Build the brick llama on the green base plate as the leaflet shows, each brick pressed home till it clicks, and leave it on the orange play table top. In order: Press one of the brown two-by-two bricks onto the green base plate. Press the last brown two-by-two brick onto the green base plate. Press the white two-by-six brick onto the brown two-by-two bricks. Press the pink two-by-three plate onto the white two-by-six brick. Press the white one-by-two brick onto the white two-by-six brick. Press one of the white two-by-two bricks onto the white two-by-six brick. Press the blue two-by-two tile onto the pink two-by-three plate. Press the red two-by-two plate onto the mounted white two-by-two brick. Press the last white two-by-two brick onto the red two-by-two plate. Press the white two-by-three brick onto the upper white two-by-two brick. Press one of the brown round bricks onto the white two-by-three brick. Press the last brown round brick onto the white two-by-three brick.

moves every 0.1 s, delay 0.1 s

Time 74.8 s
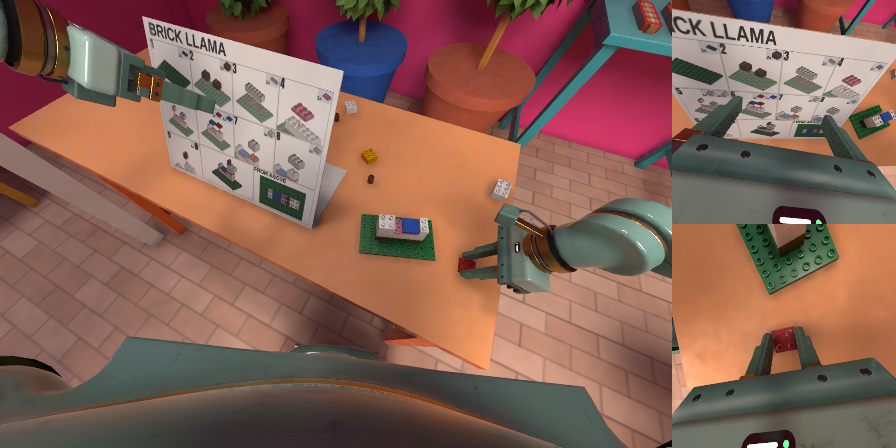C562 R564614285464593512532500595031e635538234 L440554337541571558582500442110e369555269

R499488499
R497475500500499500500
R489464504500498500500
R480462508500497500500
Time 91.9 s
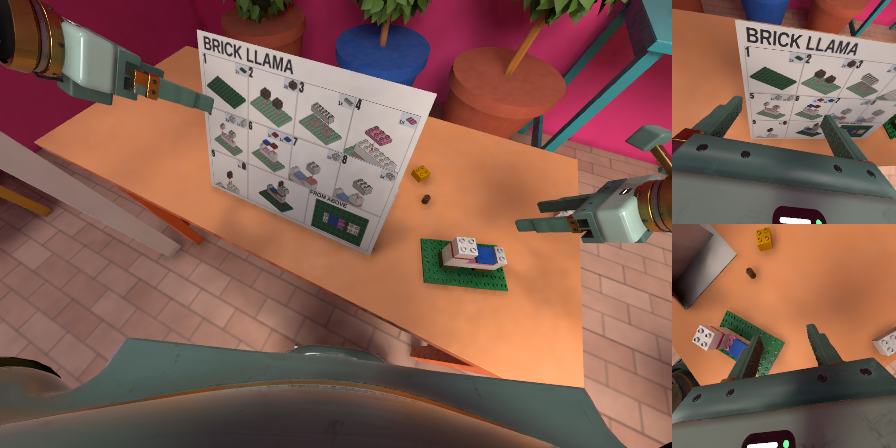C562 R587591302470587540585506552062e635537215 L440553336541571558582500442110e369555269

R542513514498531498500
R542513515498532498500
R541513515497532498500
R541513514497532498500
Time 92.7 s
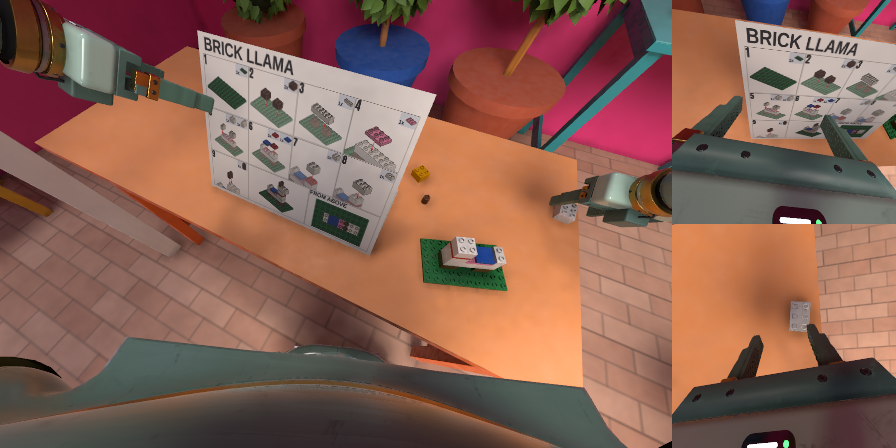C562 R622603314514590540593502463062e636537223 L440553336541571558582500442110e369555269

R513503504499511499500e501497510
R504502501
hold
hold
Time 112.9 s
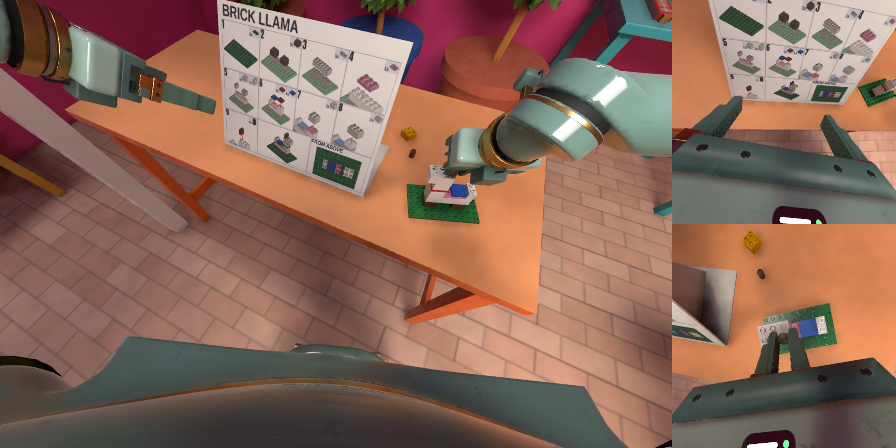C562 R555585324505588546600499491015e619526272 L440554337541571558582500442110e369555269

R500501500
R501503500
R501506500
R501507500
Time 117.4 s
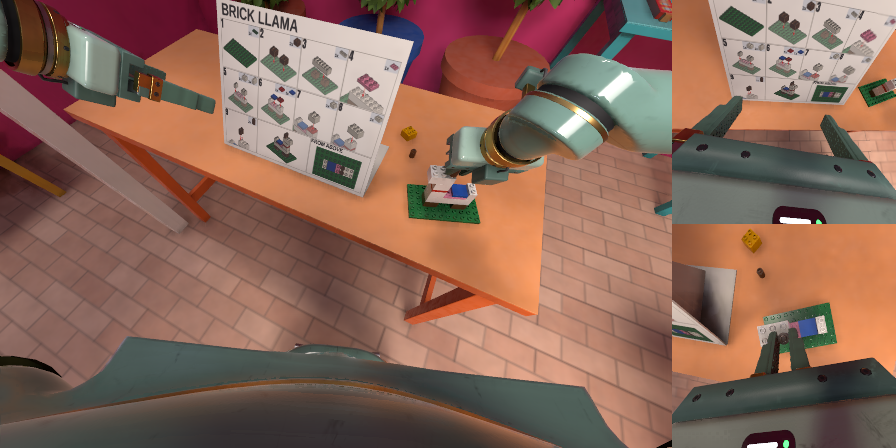C562 R555585324505589546600499491015e619526271 L440554337541571558582500442110e369555269

R500506500
R501507500
R501508500
hold
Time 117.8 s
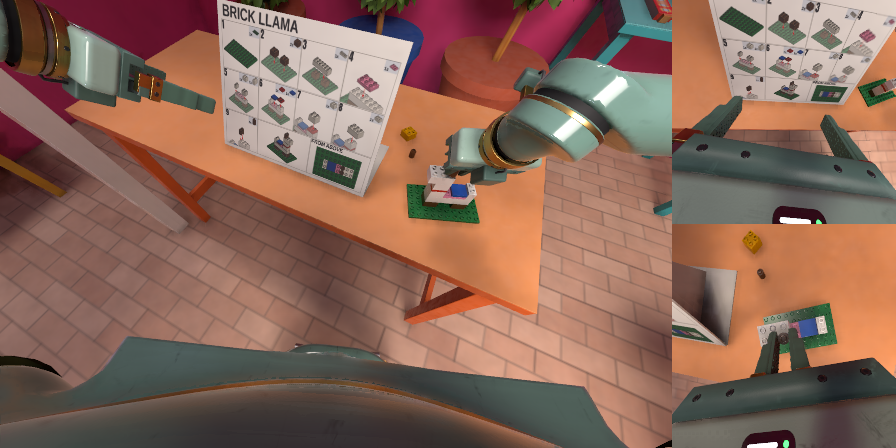C562 R555586324505588547600499491015e619526272 L440554337541571558582500442110e369555269

hold
R500503499
R500499499
hold
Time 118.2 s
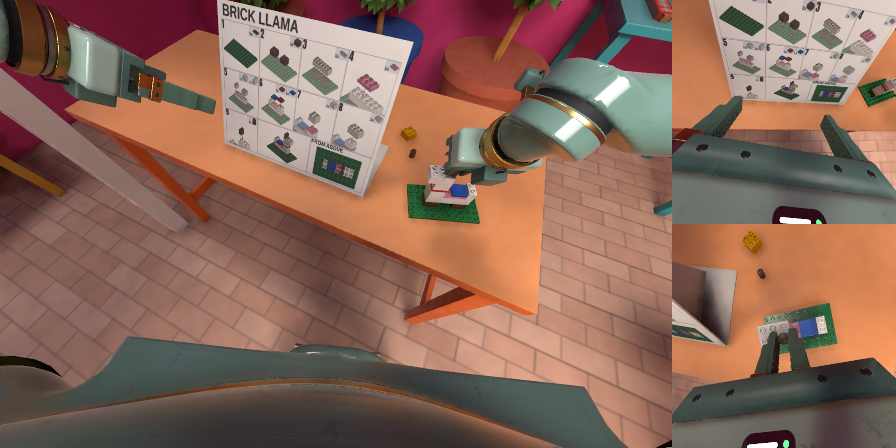C562 R555585324505588546600499491015e619526271 L440554337541571558582500442110e369555269

R500501500
R500504500
R501506500
R501507500
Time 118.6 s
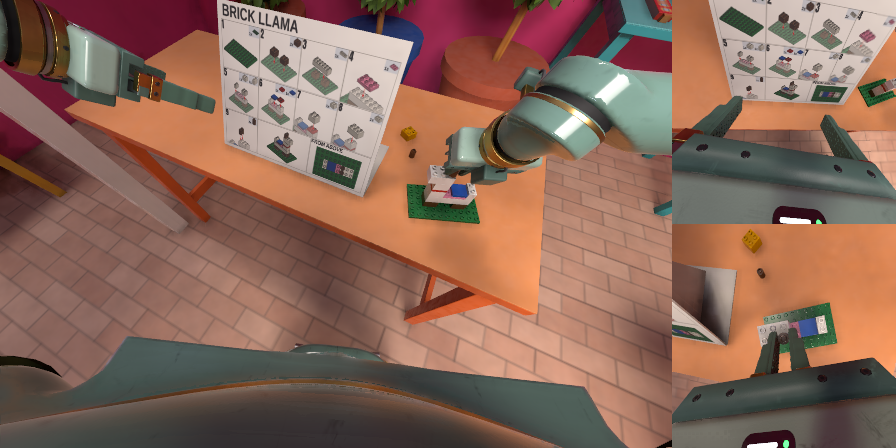C562 R555585324505588546600499491015e619526272 L440554337541571558582500442110e369555269

hold
R501508500
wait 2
R500503499
R500499499
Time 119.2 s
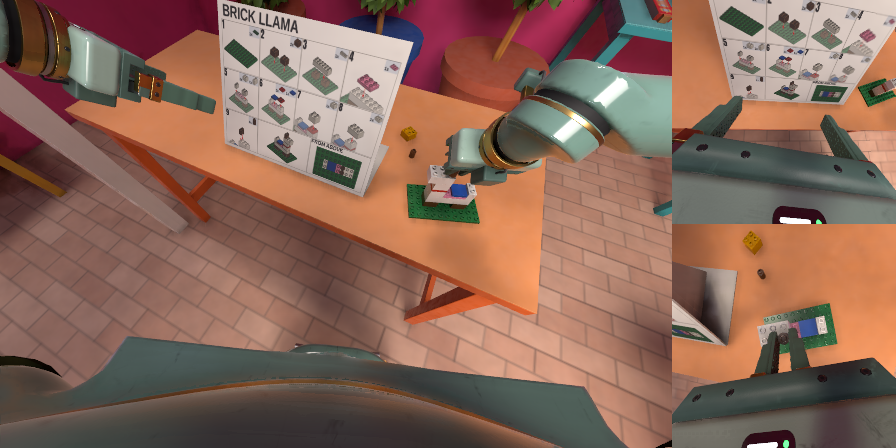C562 R555585324505588547600499491015e619526272 L440554337541571558582500442110e369555269

hold
R500501500
R500504500
R501506500
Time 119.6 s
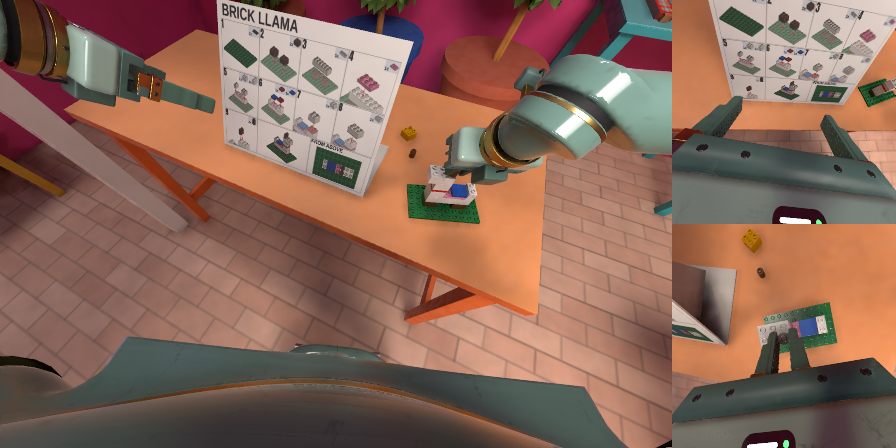C562 R555585324505589546600499491015e619526272 L440553337541571558582500442110e369555269

R501507500
R501508500
hold
hold
R501503499
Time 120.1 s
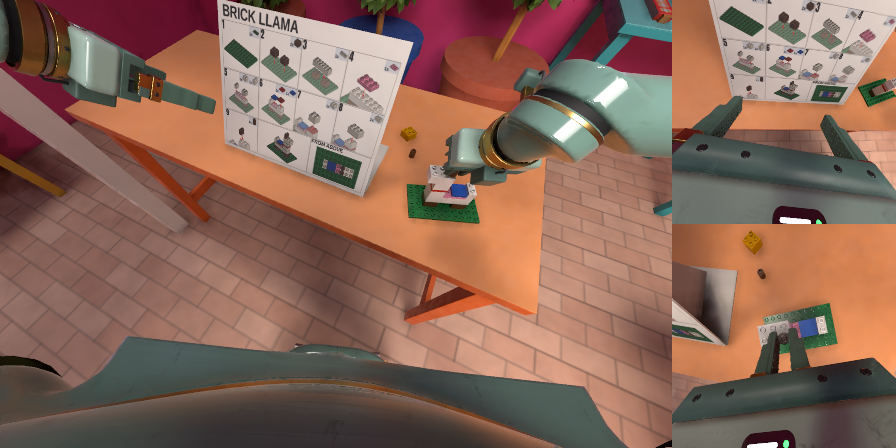C562 R555586324505588547600499491015e619527272 L440554337541571558582500442110e369555269

R500499499
R500497499
R501496500
hold
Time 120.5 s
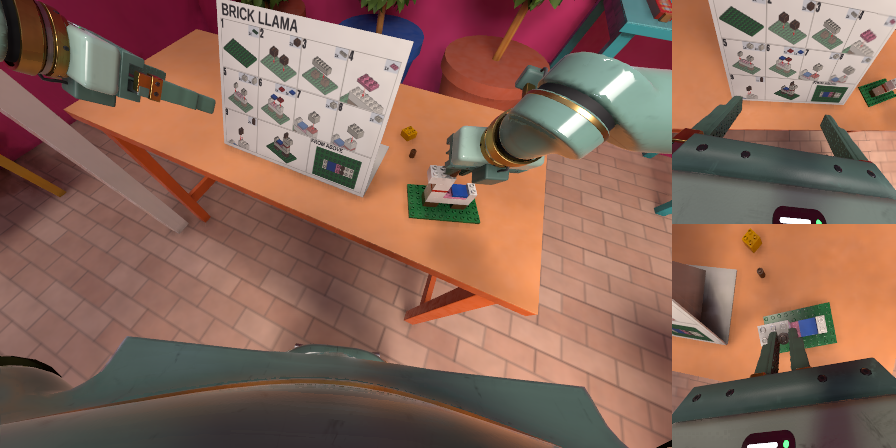C562 R555585324505589546600499491015e619526271 L440554337541571558582500442110e369555269

hold
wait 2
R500501499
R500503499
R500505500
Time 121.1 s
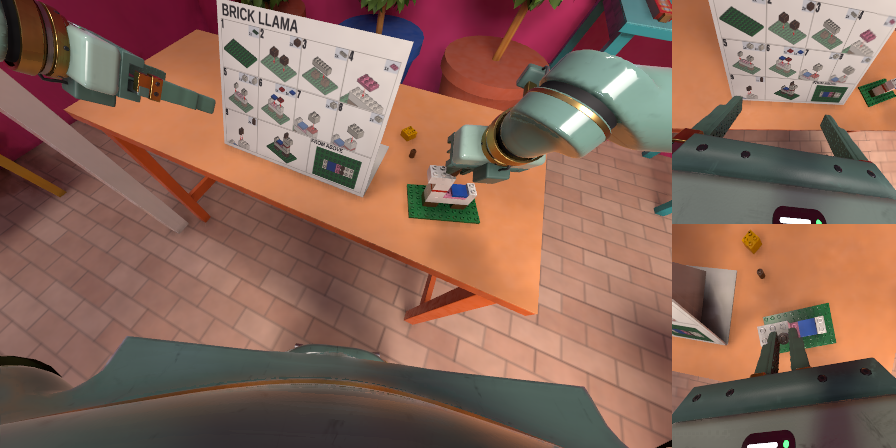C562 R555585324505589546600499491015e619526271 L440554337541571558582500442110e369555269

R500504500
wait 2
R500502499
R500501499
hold
R500501500
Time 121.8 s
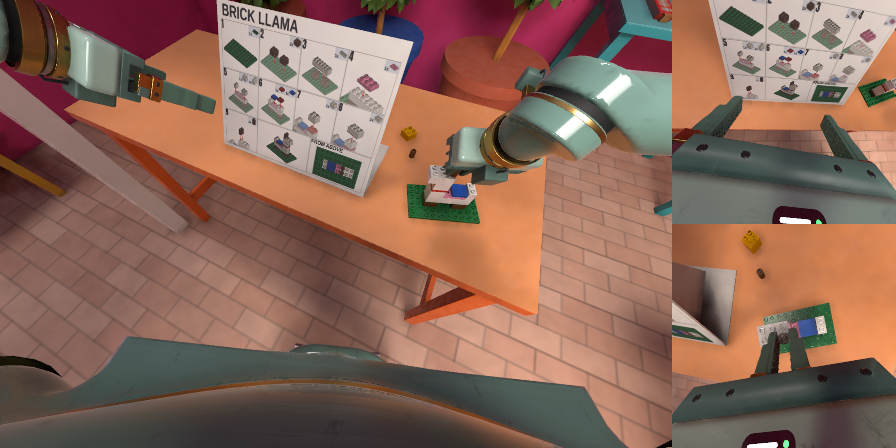C562 R555585324505589546600499491015e619527271 L440554337541571558582500442110e369555269

R499501500
hold
R500502500
R501503499
hold
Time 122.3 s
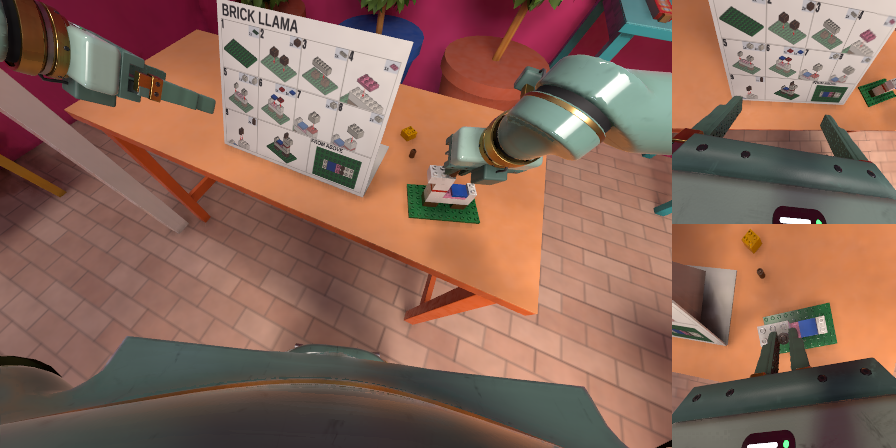C562 R555585324505589546600499491015e619527272 L440554337541571558582500442110e369555269

hold
R501506499
R501508499
R501509499
hold
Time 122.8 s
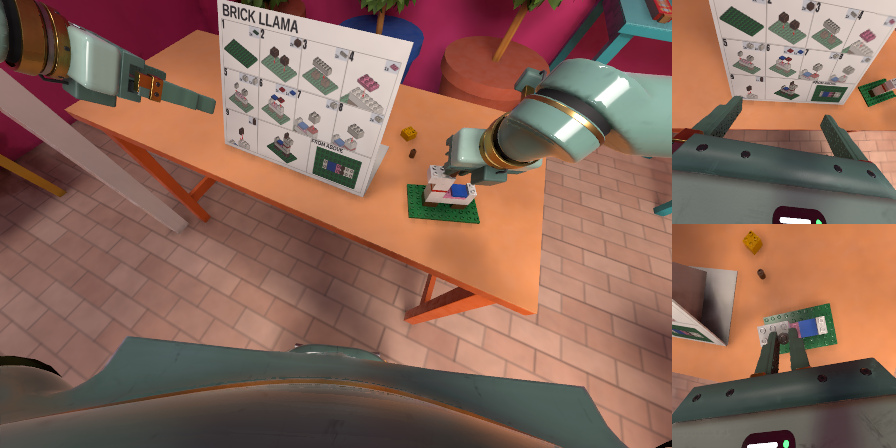C562 R555586324505588547600499491015e619527272 L440554337541571558582500442110e369555269

R501509499498500500500
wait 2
R500504499
R500500499e500495500
R500499499495500501500
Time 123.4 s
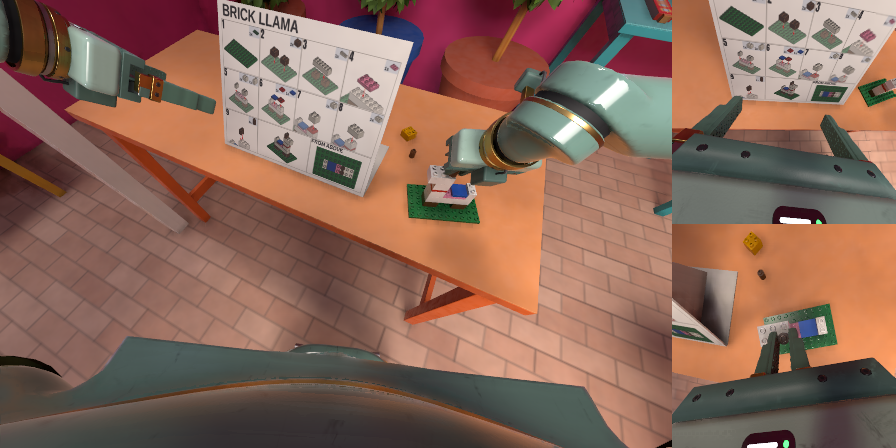C562 R555585324505588547600499491015e619527272 L440554337541571558582500442110e369555269

R500498499493500501500
R500498500495500500500
R500500500498500500500
R500502500
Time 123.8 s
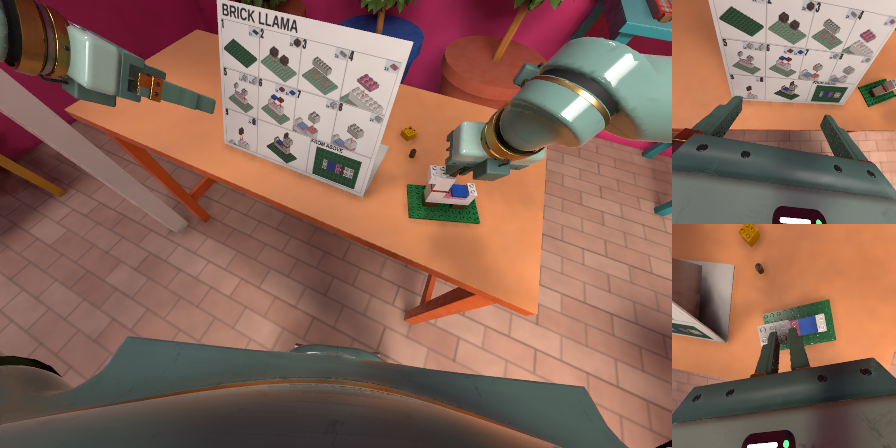C562 R555585324504591540600499491015e618525272 L440554337541571558582500442110e369555269

R500503499
hold
R500503499
hold
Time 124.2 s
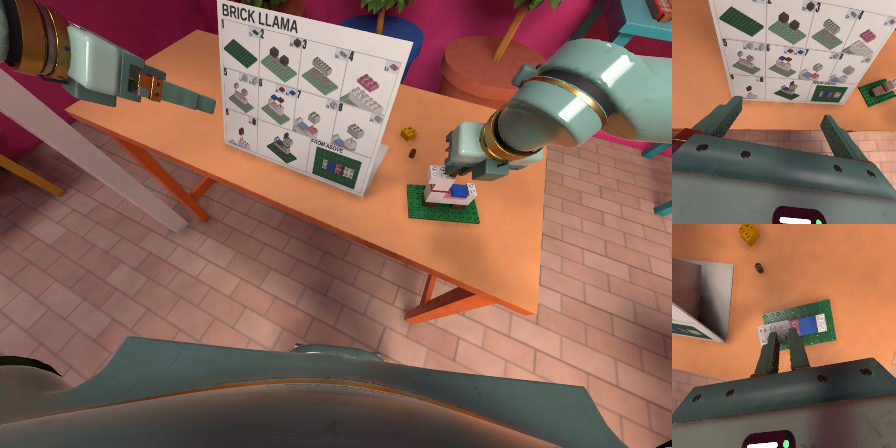C562 R555586324504591541600499491015e618525272 L440554337541571558582500442110e369555269

hold
R500502499
R500501499
R501501499500500500500
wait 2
R501501499
hold
R501501498
hold
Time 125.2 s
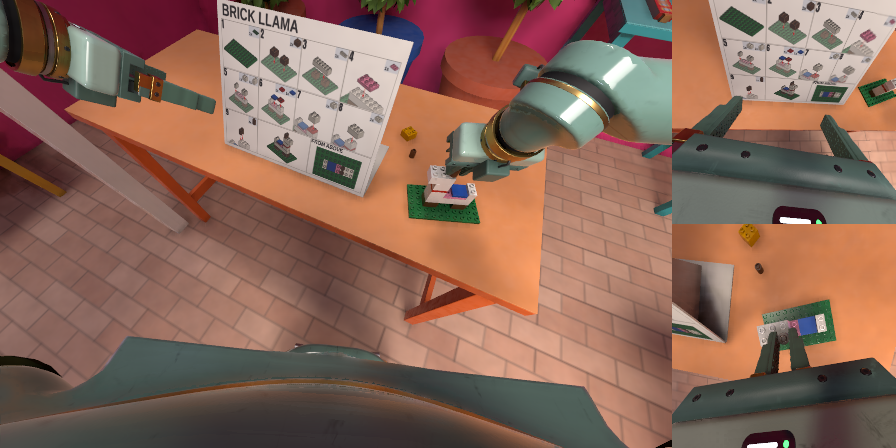C562 R555585324504591541600499491015e618526272 L440554337541571558582500442110e369555269

R500501499
hold
R500501500
hold
R500501501
R501501501
hold
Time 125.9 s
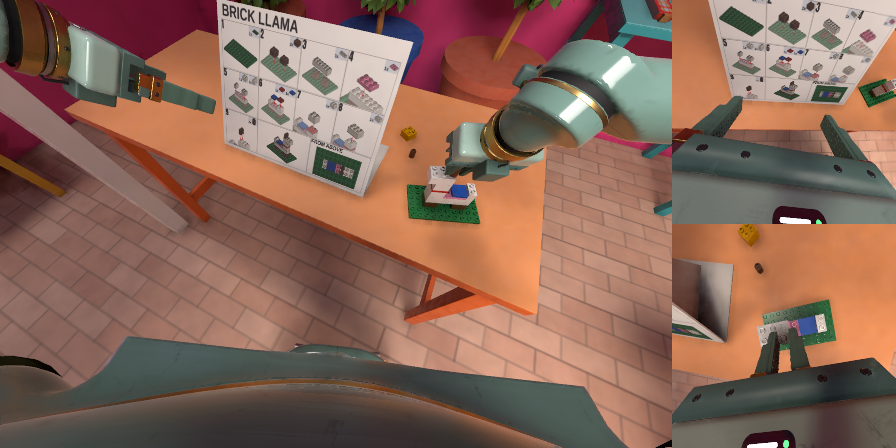C562 R555586324504591541600499491015e618526272 L440554337541571558582500442110e369555269

R501500499
R501500498
hold
R500500498
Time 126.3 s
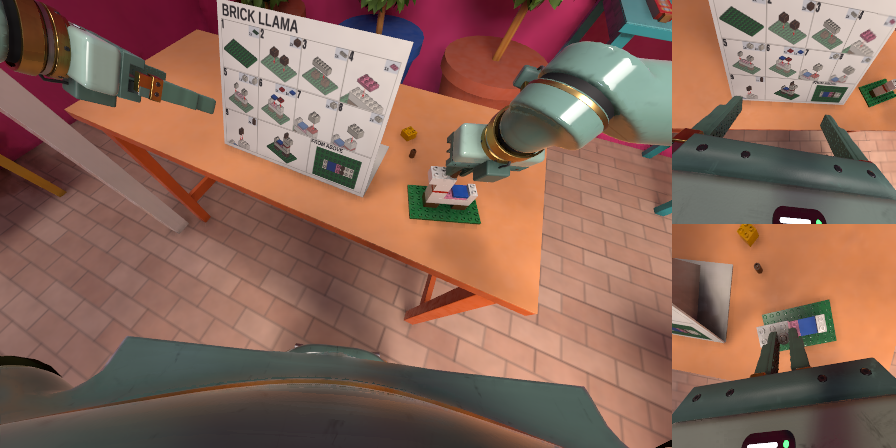C562 R555586324504591541600499491015e619526272 L440554337541571558582500442110e369555269

hold
R499500499
hold
hold
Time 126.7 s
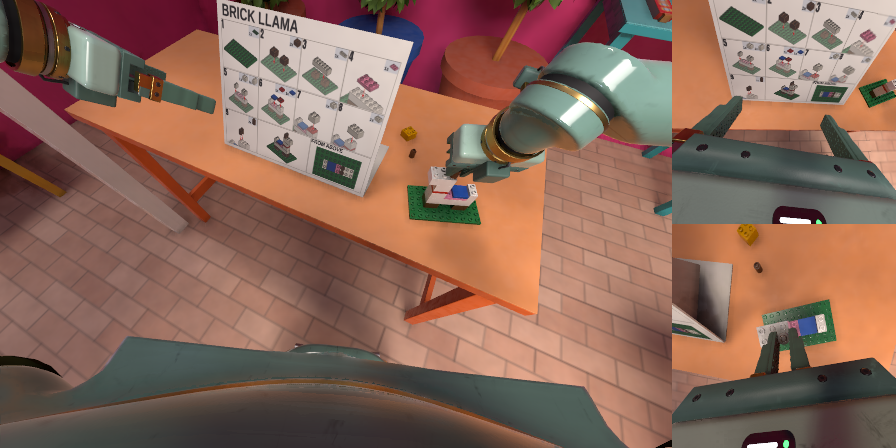C562 R555586323504591541600499491015e618526272 L440554337541571558582500442110e369555269

R499500500
hold
R500500500
R501501500
hold
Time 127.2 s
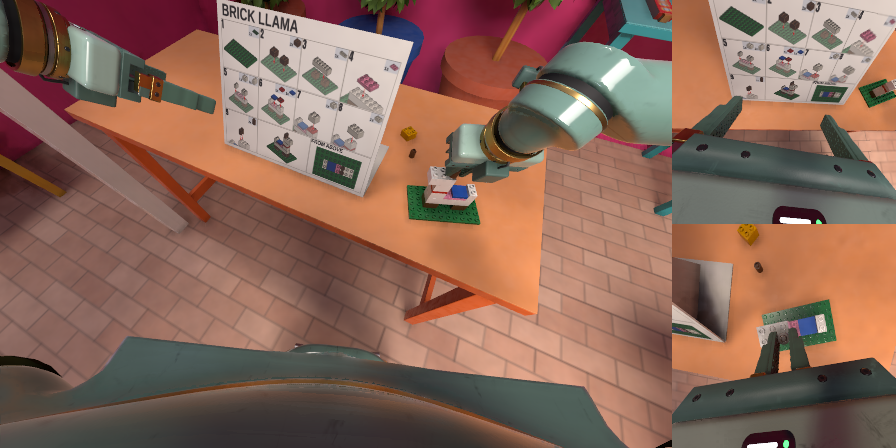C562 R555586323504591541600499491015e618526272 L440554337541571558582500442110e369555269

R500502500
hold
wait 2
R501502500502500500500
R501503500504500499500
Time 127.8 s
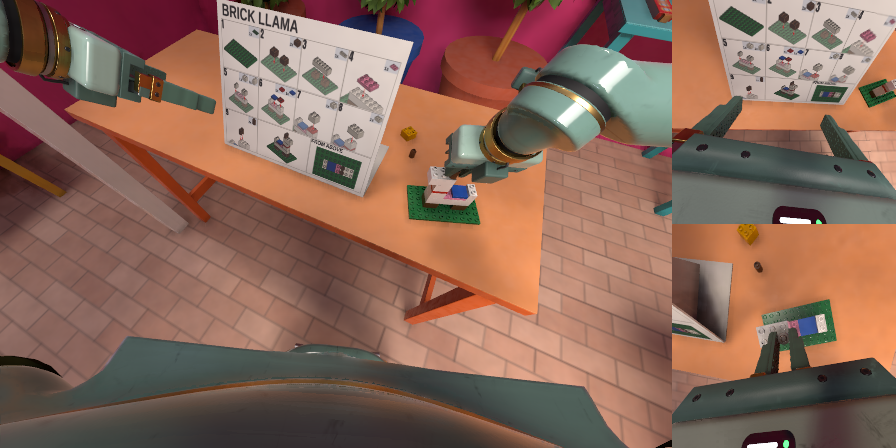C562 R555586324504591541600499491015e618526272 L440554337541571558582500442110e369555269

R500504500504500499500
R500504500
hold
hold
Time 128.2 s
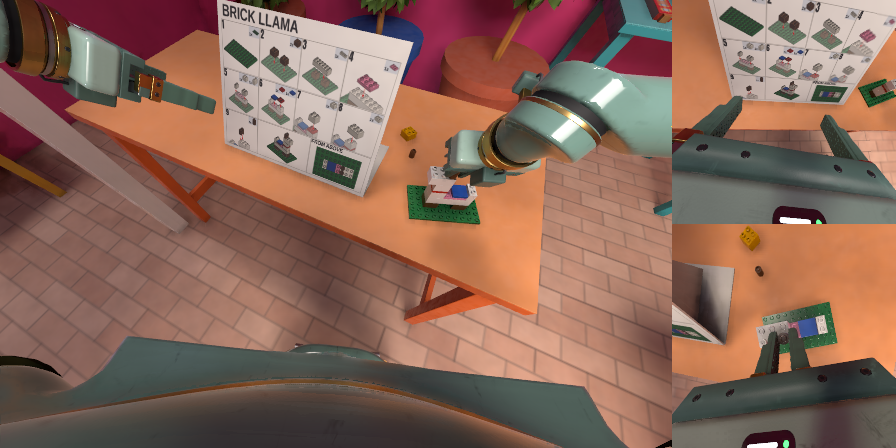C562 R555587324505589545600499491015e619527272 L440554337541571558582500442110e369555269

hold
R500503499
R500501499499500500515
hold
R500499500
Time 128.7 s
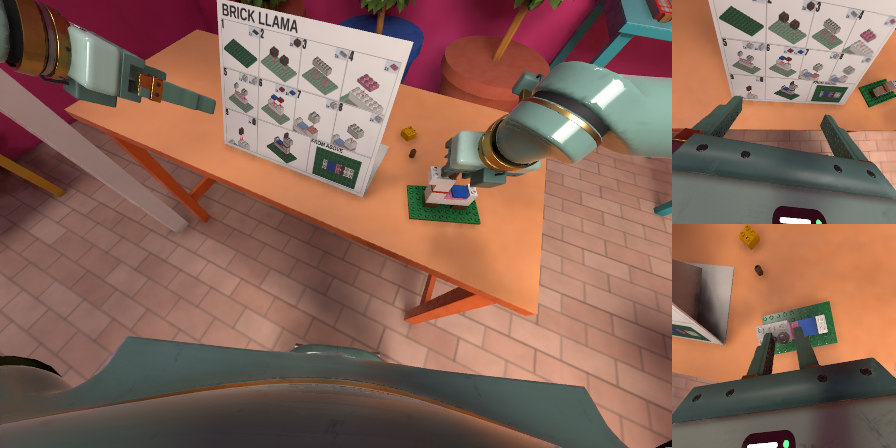C562 R555587323505589545600499491030e619526271 L440554337541571558582500442110e369555269

hold
R500497500
R500486500
R499475503500499500516
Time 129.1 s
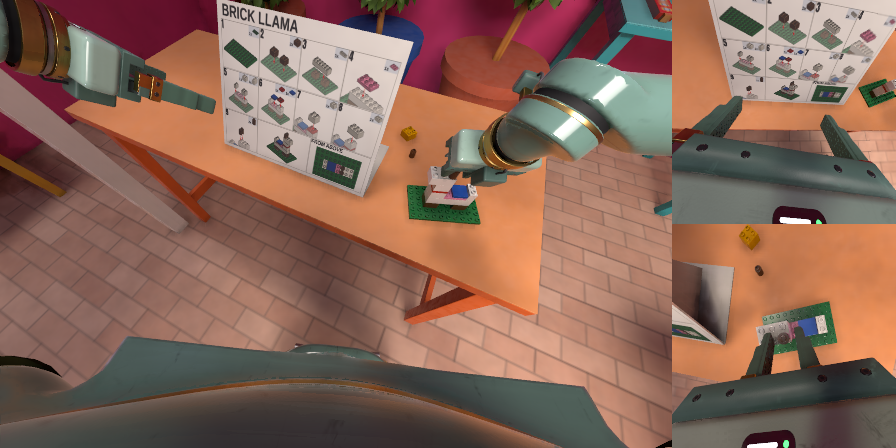C562 R555586323505589545600499491030e619526272 L440554337541571558582500442110e369555269

R498479518500496501500
R496492534499493501500
R496511543499492500500
R495524545500492500500e485512519
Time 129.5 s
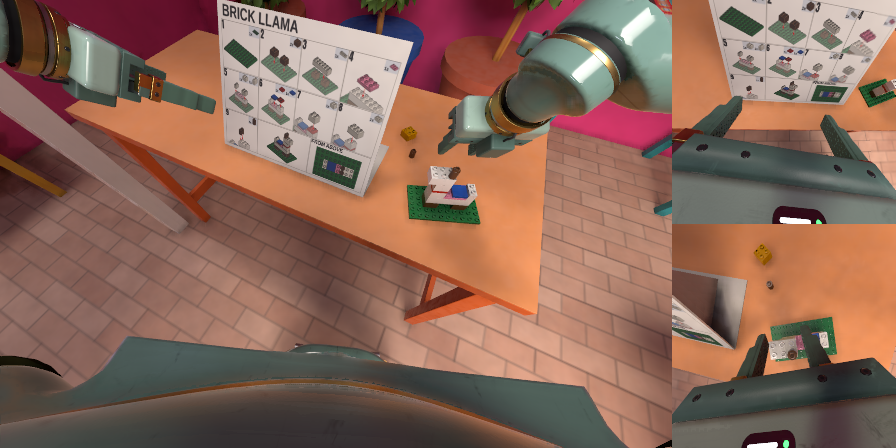C562 R554581336501590544600499500046e615525275 L440554337541571558582500442110e369555269

R495531544500492500500
R495533544500492500500
R496533543500492501500
R496532541500492501500
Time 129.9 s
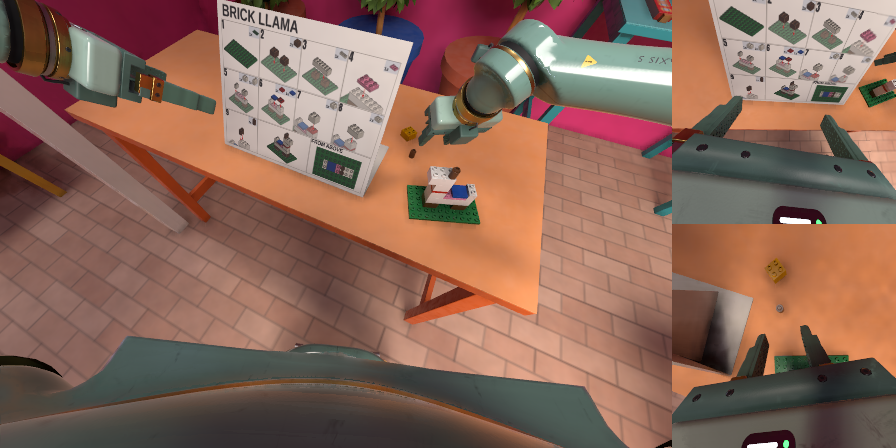C562 R552593353496591542600499510046e609530282 L440554337541571558582500442110e369555269

R497529529501494500500
R498525516501497500500
R499515506
hold
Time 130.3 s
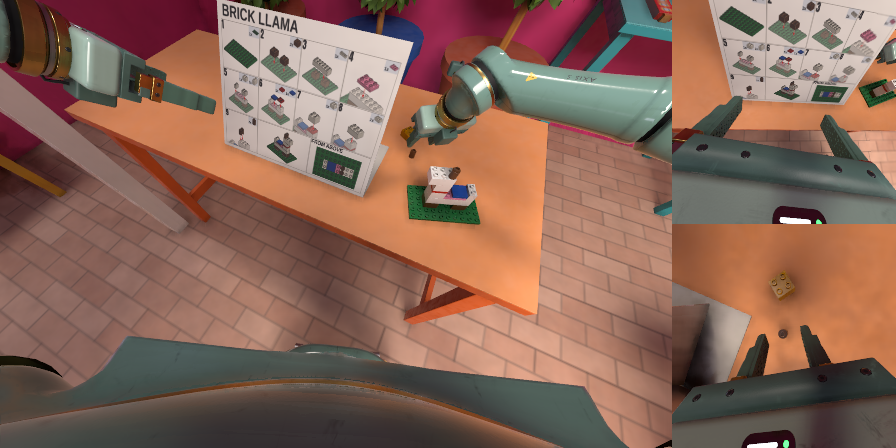C562 R551605363493591541599500517046e602539288 L440554337541571558582500442110e369555269

R500500500
hold
R500501500
R498508500
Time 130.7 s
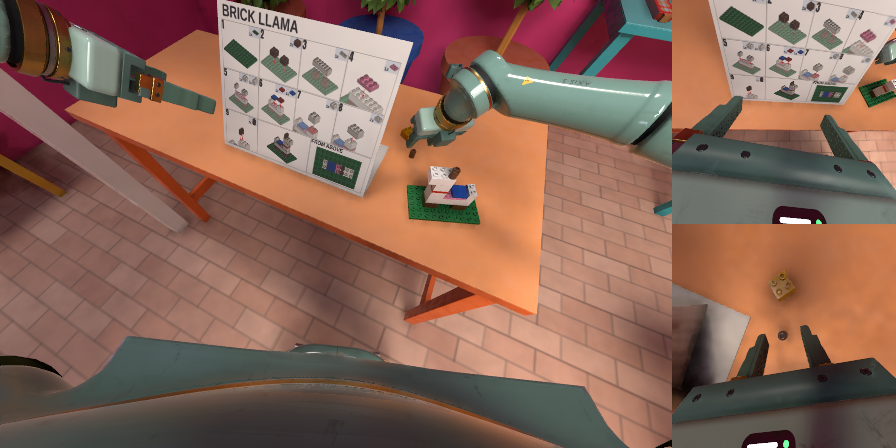C562 R551606364493591542599500517046e602539288 L440554337541571558582500442110e369555269

R496515500
R496518502
R498516503
R500510502
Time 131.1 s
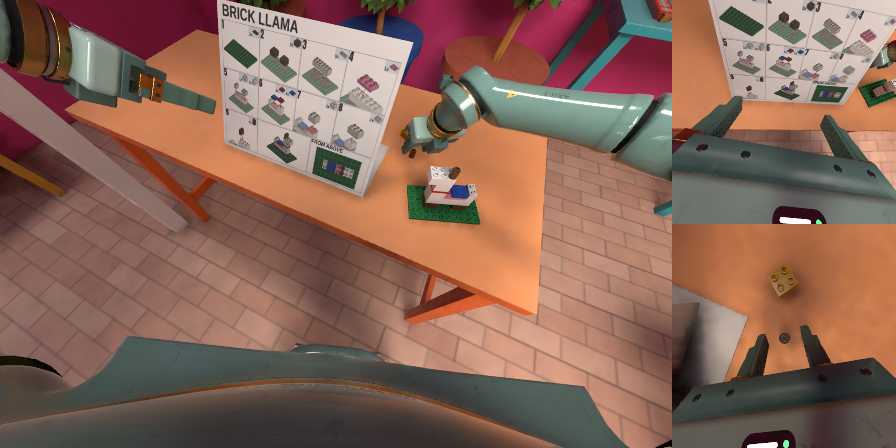C562 R549613365493591542599500517046e600544289 L440554337541571558582500442110e369555269

R500505500
R500501500
hold
R500499500500500500460
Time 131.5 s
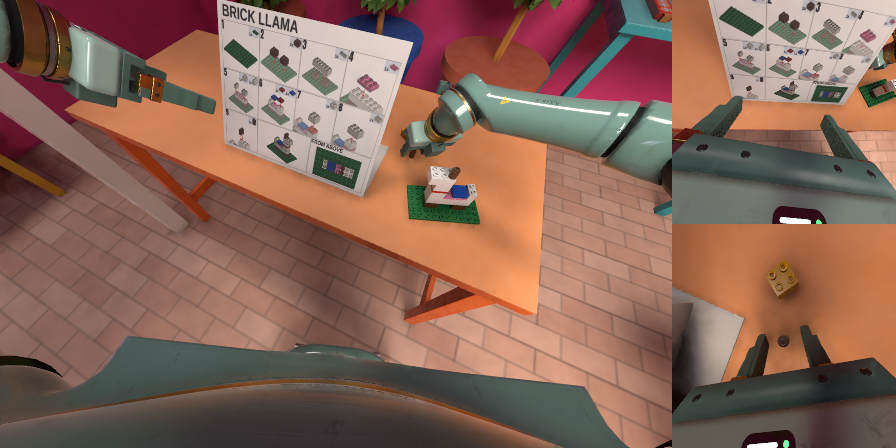C562 R549614365493591542599500517046e599545289 L440554337541571558582500442110e369555269

R500499500500500500460
R500499500500500500465
hold
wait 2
R500486498
